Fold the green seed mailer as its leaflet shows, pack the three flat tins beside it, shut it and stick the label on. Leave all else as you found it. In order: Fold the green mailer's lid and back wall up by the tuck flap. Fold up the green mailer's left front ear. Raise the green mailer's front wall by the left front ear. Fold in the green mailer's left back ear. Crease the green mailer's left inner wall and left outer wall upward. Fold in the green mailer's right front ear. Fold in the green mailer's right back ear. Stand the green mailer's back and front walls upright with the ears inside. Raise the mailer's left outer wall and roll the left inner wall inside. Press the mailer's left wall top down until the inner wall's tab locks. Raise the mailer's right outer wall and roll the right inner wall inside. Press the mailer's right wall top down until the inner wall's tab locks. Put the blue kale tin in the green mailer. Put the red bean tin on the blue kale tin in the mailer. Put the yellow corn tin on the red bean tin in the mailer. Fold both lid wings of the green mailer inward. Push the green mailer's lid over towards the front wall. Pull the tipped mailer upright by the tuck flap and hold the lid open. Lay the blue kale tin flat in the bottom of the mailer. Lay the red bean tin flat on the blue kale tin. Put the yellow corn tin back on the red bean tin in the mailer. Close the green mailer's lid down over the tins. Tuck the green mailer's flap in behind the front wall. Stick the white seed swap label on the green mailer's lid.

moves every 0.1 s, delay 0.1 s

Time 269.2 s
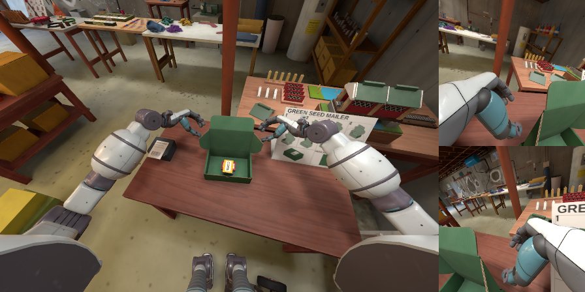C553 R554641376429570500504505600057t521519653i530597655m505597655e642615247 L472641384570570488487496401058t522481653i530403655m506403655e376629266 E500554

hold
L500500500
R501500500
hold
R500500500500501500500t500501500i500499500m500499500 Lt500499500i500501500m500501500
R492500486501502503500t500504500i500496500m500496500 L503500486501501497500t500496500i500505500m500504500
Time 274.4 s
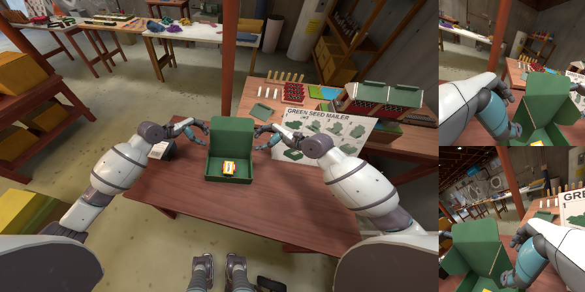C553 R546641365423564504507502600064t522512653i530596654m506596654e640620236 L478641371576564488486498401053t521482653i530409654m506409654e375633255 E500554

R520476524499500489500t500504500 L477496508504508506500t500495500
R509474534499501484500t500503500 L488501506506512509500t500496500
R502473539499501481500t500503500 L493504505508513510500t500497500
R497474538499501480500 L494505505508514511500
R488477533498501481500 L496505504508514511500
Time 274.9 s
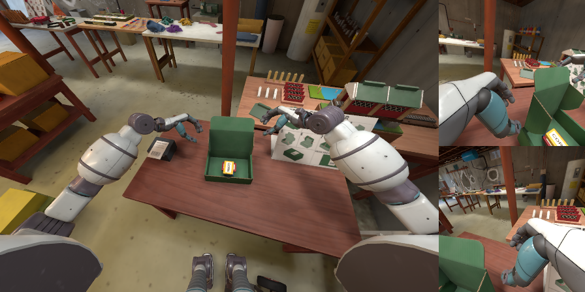C553 R554629379441581504508501600061t522517653i530598654m505598654e643612251 L468641373563576483468506405046t521476653i530410655m506409655e368625261 E500554

R476482526496500481500 L498506503507514510500
R460490518494499482500 L499508503508514508500
R449495512492499482500 L500510504509514506500
R444498509492499482500 L502514504509515504500
R445496508493499484500 L504516505509516502500
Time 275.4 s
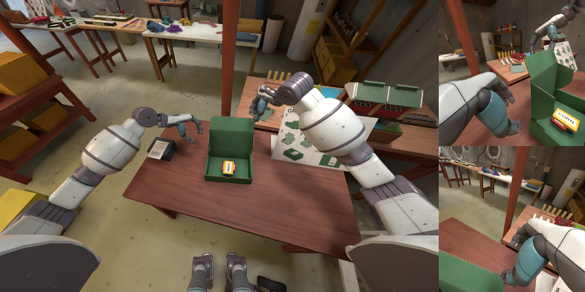C553 R537623390470595494509509599060t522517653i530598654m505598654e627611285 L467646375546587482443512418046t521475653i530410655m506409655e368621269 E500554

R451496505495499489500 L506517507509517500500
R458495502497499494500 L506518509509517500500
R464495500 L506519511509516500500
R470495499 L505519513510516501500
R483497500500500500500 L503521514510516501500
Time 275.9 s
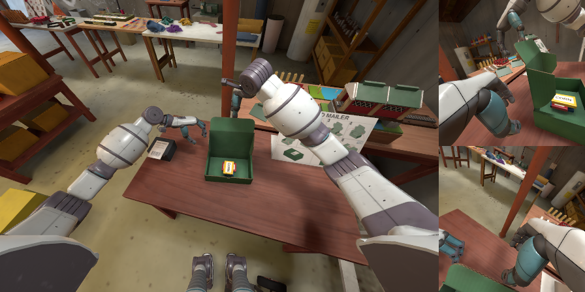C553 R515621392484598487509514599060t522517653i530598654m505598654e606611307 L470656380539590484422524442046t521475653i530410655m506409655e375623276 E500554

R494499500 L502518514508514501500
R500500500 L501510509504508500500
L501502503
hold
hold
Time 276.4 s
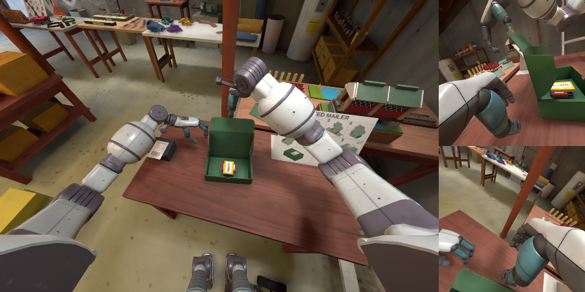C553 R512621392484598487509514599060t522517653i530598654m505598654e602611309 L470662385537592486414528458046t521475653i530410655m506409655e381625283 E500554

hold
hold
L500501501
hold
L500501500
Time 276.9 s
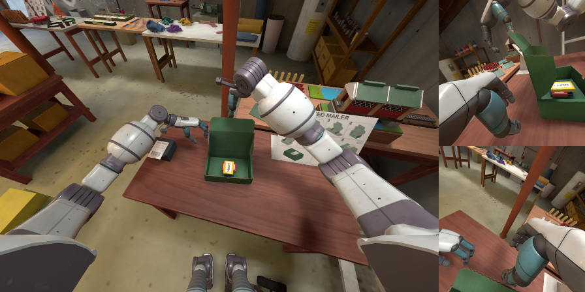C553 R512621392484598487509514599060t522517653i530598654m505598654e602611309 L470662385536592486414528458046t521475653i530410655m506409655e382625283 E500554

hold
hold
R499495484500499500500i500501500m500501500e507499496
R498491467501498500500t500496500i500505500m500505500
R498491458502499500500t499492500i500508500m500508500
R498496456503500500500t499487500i500510500m500510500 L502500498501501501500
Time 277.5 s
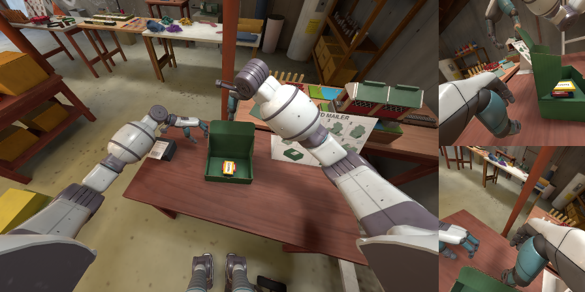C553 R511618383484598488508513599064t522516653i530601654m505601654e605611307 L470662385536592486414528458046t521475653i530410655m506409655e382625283 E500554

R497501456506500499500t499483500i500511500m500511500 L511503497502505501500
R496506457508499499500t500485499 L522506495504510501500
R497511459509499499500t500489499e515511476 L529508494504512501500
R497514460510500499500e515511474 L530508495504512502500
R497518461510500499500t500498500e514512472 L530507496505513502500
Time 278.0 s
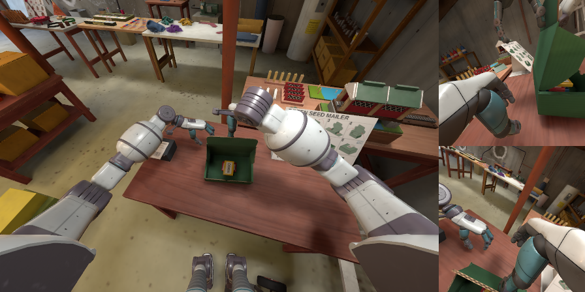C553 R510621361486599502508499600096t521497652i530613655m505613654e611617296 L480665383533593486408528472046t521475653i530410655m506409655e386626286 E500554

R496521462510500499500t501500500e513514469 L529507496505513502500
R497525466510500499500t500502500e512514468 L529508496504512502500
R497525469510500499500t500503500e511513468 L529507496504512501500
R498526474509500500500t500503501 L525510490503508501500
R498525478508500500500t500503501 L519510485
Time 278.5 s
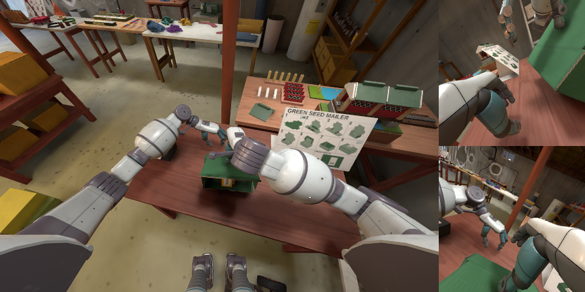C553 R508634342487597523508478597093t522499653i530613654m505613654e619625276 L496670380527596487404526496046t521475653i530410655m506409655e399627294 E500554

R498524481507500499500t500503500 L514509482501501500500
R498525482507500499500 L509507484
R498527484507500499500e508505476 L505504488
R499536486507500499500t500495500e508506475 L501503492
R500543491507500499500t500486501 L500502495
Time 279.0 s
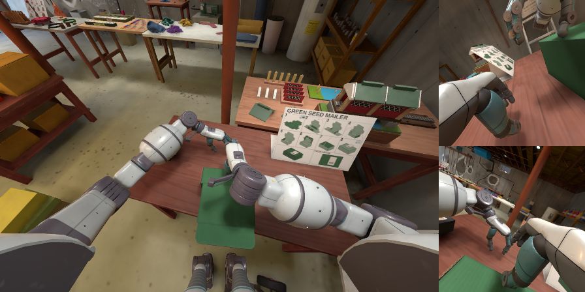C553 R507641335488594533508468594074t521519652i530613654m505613654e621628269 L500673374526596488404526498046t521475653i530410655m506409655e399630293 E500554

R500548496507500499500t500473502 L500502497499500500500
R499547498506500499500t499454504 L500499501
R497548496504500498500t498437505
R499500504499500499500t497432507i500489500m500489500e499500503 L499502503
Rt497423505
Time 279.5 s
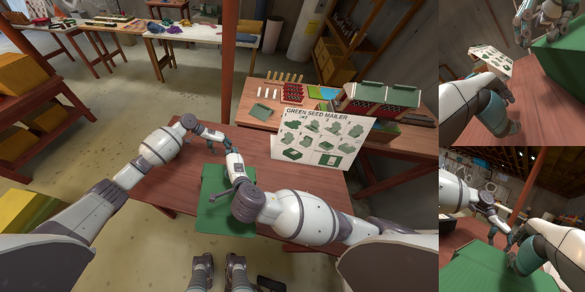C553 R507646330486591539507461592036t525556643i530613655m505613655e624629260 L500674371526596487404526497046t521475653i530410655m506409655e397631291 E500554

Rt497429499
hold
Rt501454495
R500522502t501457495
R500521502t501460496
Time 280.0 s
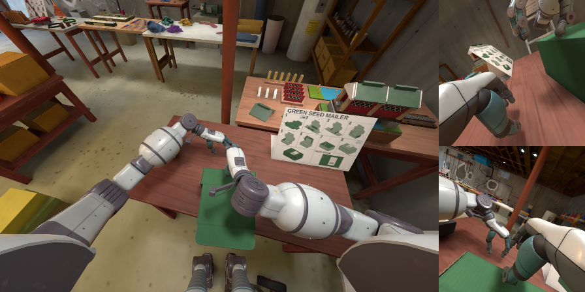C553 R508640332486592537507464593058t523523653i530603654m505603655e623628264 L500675371526596487404526497046t521475653i530410655m506409655e398631290 E500554

R499519503t501462496
R499518503t501465497
R499517502502501500500t502469497
R500515502t503472498
R499514502t503476499 L500500501
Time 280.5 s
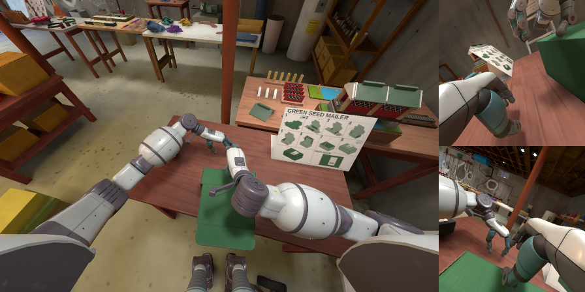C553 R508641332487592537507464593060t524522650i530602654m505603655e623628263 L500674371526596487404526497046t521475653i530410655m506409655e398631289 E500554

R499512502t503479500
R499511501t502480500
R499510501t501480500
R499509501 L494500498500499499500t500498500i500502500m500503500
R499506502t500481501 L477496492500496497500t500497500i500503500m500501500
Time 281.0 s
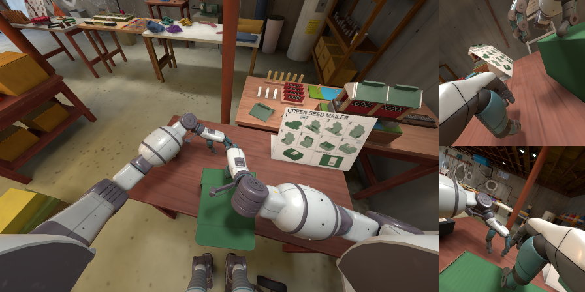C553 R508641332487592538508463592062t525519648i530602654m505603655e623628262 L500674371527596488404527497045t521475653i530410655m506410655e397631289 E500554

R499503502 L461493486501493495500t499500500i500501500
R498501502t499483501 L453491482502492494500t500499500i500501500m500501500
R498501501t498484500 L453491481501491494500t500499500
Rt498487500 L454491481501491494500
R501503500 L457493479501492494500
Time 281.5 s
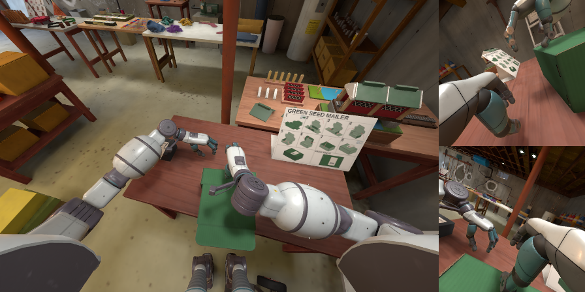C553 R508639333487591538508462592072t524510649i530602654m505603655e623629263 L480669364536593494407535485041t521473653i530412655m506411655e382631273 E500554

R501504500t498492500 L461495472501492493500
Rt497493500 L466497464501491493500
Rt496494500 L474500456502492493500
Rt496494500 L482502452503493493500
Rt496494500 L488504451502493493500
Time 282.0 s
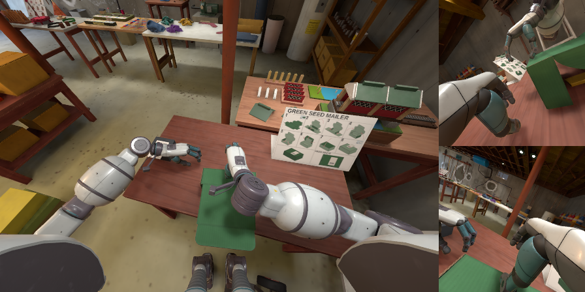C553 R508639333486591539508462592073t523509650i530602654m505603655e623629263 L463666346547588504415546473040t521473653i530412655m506412655e365627245 E500554

Rt496495500 L490505451502493493500
Rt495495500 L490505451502493493500e491489437
L490505451502493493500
Rt494496500 L490505451502493493500
Rt494496500 L491505450502493493500
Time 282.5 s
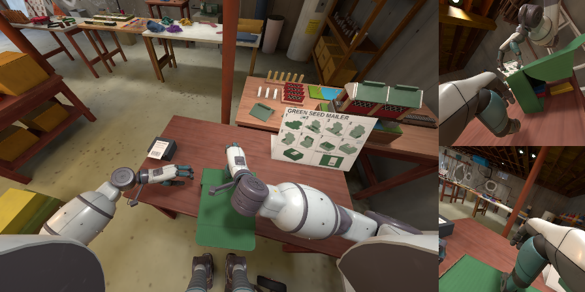C553 R508639333486591538508462592072t523510650i530602654m505603655e623629263 L457667321556581515426557465040t521473653i530412655m506412655e359622211 E500554

Rt494497500 L491504449502493493500
L490504450502493493500
Rt495498500 L490505451502493494500e528488432
Rt495498500 L491504455502494494500e529488441
Rt495499500 L495503472
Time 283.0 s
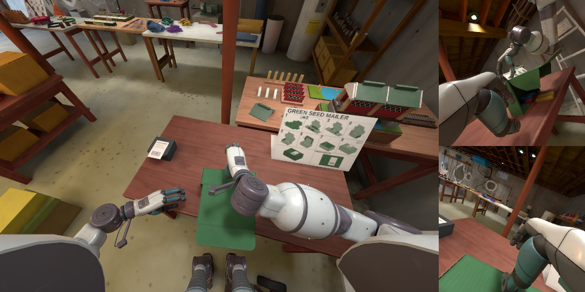C553 R508639333486591538508462592071t521511650i530602654m505603655e623629263 L452668296562573527438567459040t521473653i530412655m506412655e369617175 E500554

Rt496500500 L499503490500499499500
hold
Rt498500500
Rt498500501
Rt499500501
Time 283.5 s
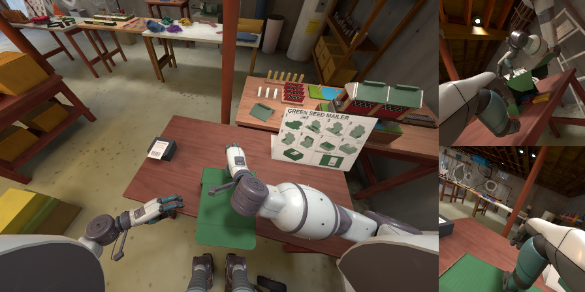C553 R508639332487591538508462592067t519515650i530602654m505603655e623629262 L451668291563572528440569459040t521473653i530412655m506412655e374615165 E500554

Rt500501501 L501500499
Rt500500501
Rt500498501 L501501500
hold
Rt500496501
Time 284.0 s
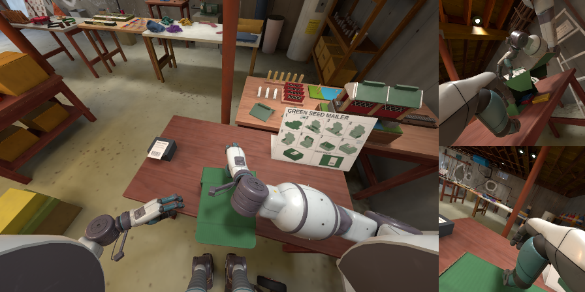C553 R508639332487591538508462592064t520518651i530602654m505603655e623629263 L451668291563572528440569459040t521473653i530412655m506412655e374614165 E500554

L500500500i500501500
Rt500496502 L501497496500502495500t500496500i500505500m500504500
Rt501495502 L502492489501506489500t500495500m500505500
L504489484501508484500t500499500i500501500m500501500
Rt501494501 L504488483501509483500t500493499i500505499m500502499
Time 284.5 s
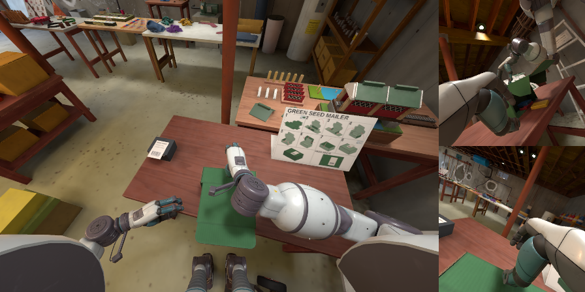C553 R508639332487591538508463592064t520518653i530602654m505603655e623629263 L452666288572565525446575462033t521469653i530416655m506415655e376616165 E500554

Rt501493501 L505489483500509483500t500499500i500501500m500501500e507509504
L505488484500509483500t500497499i500503499e506509506
Rt501493500 L505488484501509482500t500501500i500498500e507510506
Rt501493500 L505488484501510482500
Rt502493500 L506490483500510483500
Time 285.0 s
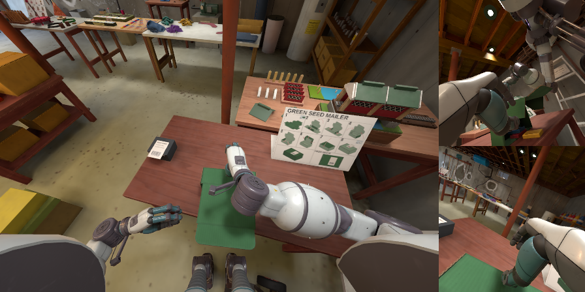C553 R508639333487592538508463593067t520515653i530602654m505603655e623629263 L455658278591538514467590471029t522466653i530418654m506416655e381621166 E500554

L506489484501509483500
L507489484501509483500
L508489486501510483500
L513489488500509485500
L519489490500506489500e510509504
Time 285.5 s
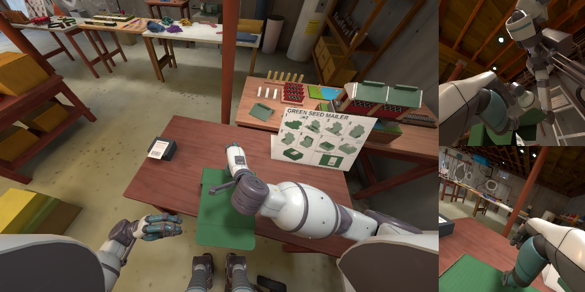C553 R508639333487592538508463593068t521514653i530602654m505603655e623629263 L459651269600509498491597477030t521467653i530417654m506416655e387627169 E500554

Rt502494501 L526490493500504494500e509506501
L530491497e511506499
L524494500e510505499
L511498501e505503500
Rt502494500 Le500500499
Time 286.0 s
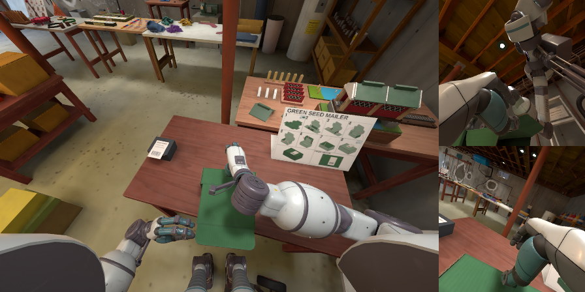C553 R508639333487592538508463593068t521514654i530602654m505603655e623629264 L472646267600501493498597477030t521467653i530417654m506416655e392631170 E500554

Rt502494500
hold
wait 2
L500500502
hold
hold
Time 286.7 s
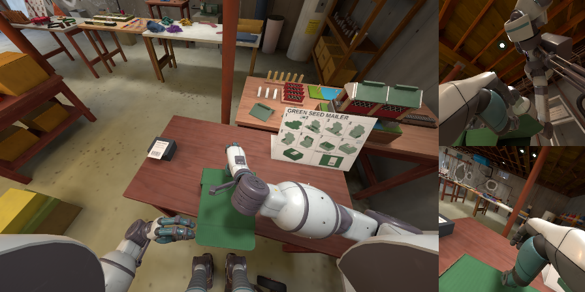C553 R508639333487592538508463593068t521514654i530602654m505603655e623628263 L472646266600501493498597477030t521467653i530417654m506416655e393631170 E500554

hold
L504505498502500499500
Rt503493500 L508510495504500499500
L513508496504500500500
L516503498
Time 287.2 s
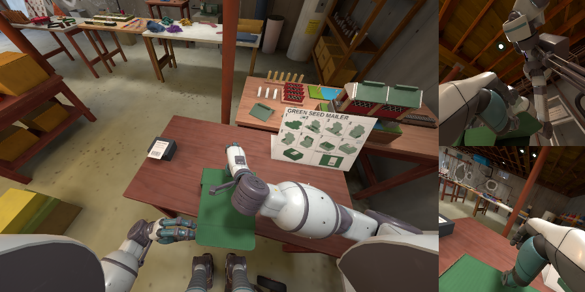C553 R508639333487592538507463593068t521514653i530602654m505603655e623628263 L474648265600500493498598479030t521467653i530417654m506416655e395633170 E500554

L517500500500500500500
L515500500e506503500
L509501500e501501501
Rt502494499 L503501500
hold
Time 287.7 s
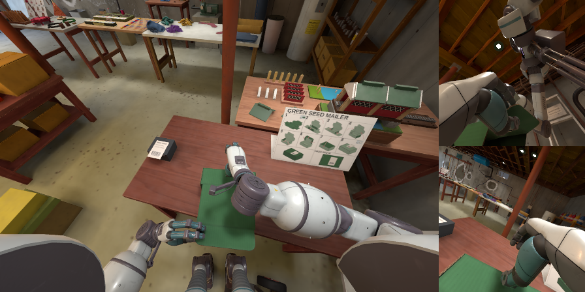C553 R508639333487592538507463593069t522513653i530602654m505603655e623628264 L481648265600500494499598481030t521467653i530417654m506416655e398635170 E500554

hold
Li500501500m500502500
Rt503494501 Lt500496500i500504500m500505500
Rt502495501 Lm500505500
Li500504500m500505500
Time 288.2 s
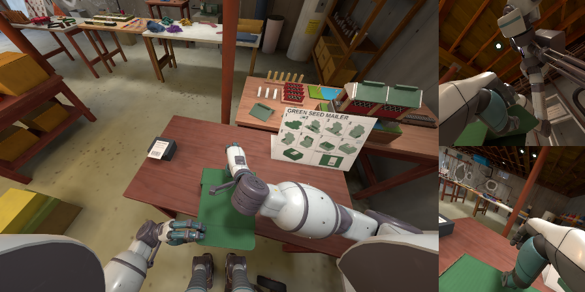C553 R508639333487592538507463593069t521513652i530602654m505603655e623628263 L481649265600500494498598481026t522465653i530419654m506420655e398635170 E500554

Lt500497500i500504500m500505500
L500500501i500504500m500505500
Lt500497500i500504500m500505500
Lt500497500i500504500m500505500
Rt502495501 Lt500497500i500505500m500505500
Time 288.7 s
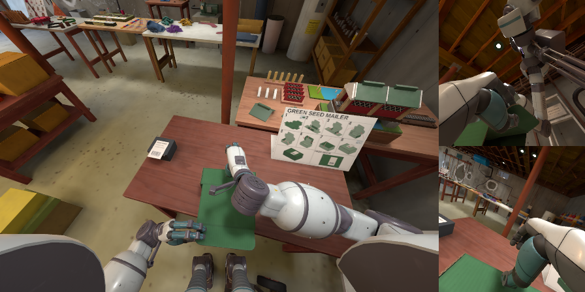C553 R508639333487592538507463593068t521513653i530602654m505603655e623628263 L481649265600500494498598481013t522460653i530426655m506428655e398635170 E500554

Lt500497501i500505500m500505500
Lt499497501i500505500m500506500
Lt499496500i500505500
Lt500494500i500505500
Lt500494500i500504500
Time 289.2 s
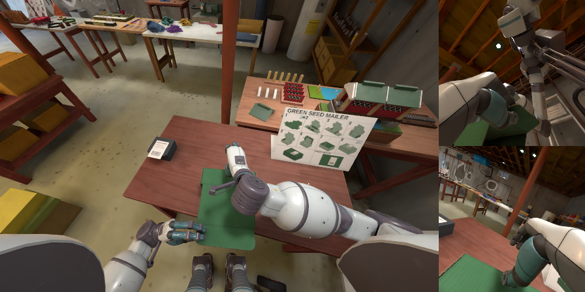C553 R508639333487592538507463593068t521514653i530602654m505603655e623628264 L481649265600500494498598481002t521456654i530432655m506435655e398635170 E500554

Lt500498499i500501499m500501499
Lt501486495i500509496m500506497
Lt503473489i499518492m501510495
Lt505465483i499524488m501513493
Li499523489
Lt504465484i500523489
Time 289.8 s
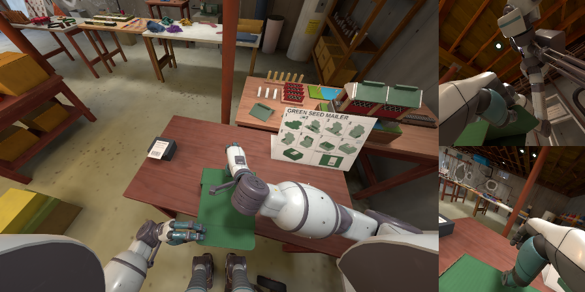C553 R508639333487592538508463593068t521514653i530602654m505603655e623628264 L481649265600500494498598481000t521452653i529435654m505437654e398635170 E500554

hold
hold
hold
R503498512t503490500i500504500m500504500
R509491523500499500500t503488500i500505500m500505500e509487513
R520494532497495500500t501493500i500504500e528469513
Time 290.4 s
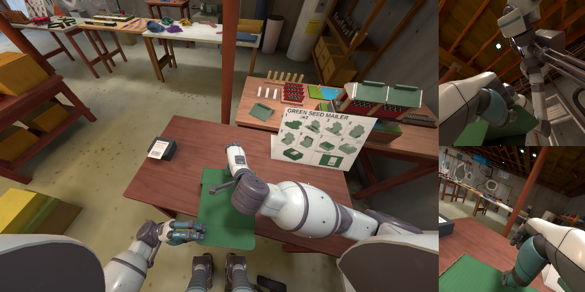C553 R508638334487592538507463593072t523510654i530603655m505603655e623628264 L481649265600500494499598481000t521452653i528435654m505436654e398635170 E500554

R532501534493490500500t498502500e545452506
R540506532490488501500t497505500e551443498
R542509527489487501500e548442494
R540509519491485501500
R538510511494484501500 L499499500
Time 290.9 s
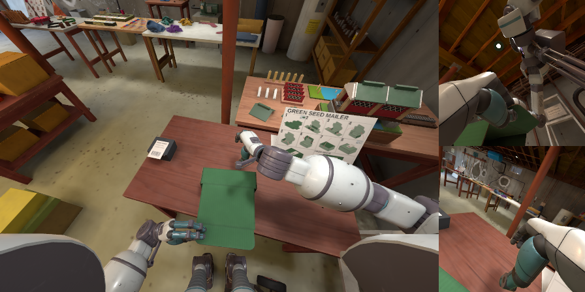C553 R524639349482596523492475597079t521508653i530607655m505607654e643605267 L481649265600500494498598481000t521452653i528435654m505437654e398635170 E500554

R537510503495483500500 L500492504496500501500
R537511498495482500500 L501485509492500501500
R538512496496482500500 L501480512490500501500
R538512495496482501500 L501478515489500501500
R537512495495482501500 L502475519487499501500
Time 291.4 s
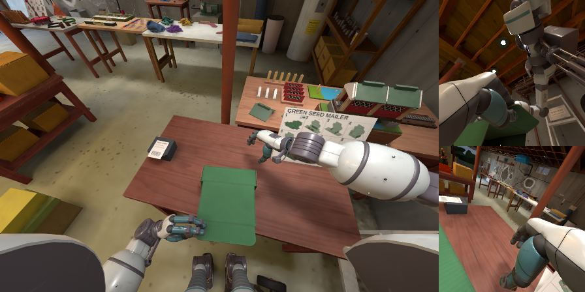C553 R543645351479597508462484591078t521508653i530607655m505607654e660580258 L482643268600501493497596472000t521452653i528435654m505437654e397633170 E500554

R536511495495483500500 L502473523486499501500e487495503
R532511492496483499500 L502472525485499502500e489496503
R528510489496483499500 L502471526484499502500e500500500
R523508487497482498500 L503472528483499501500e500502504
R519507486498482497500 L504474531483499501500
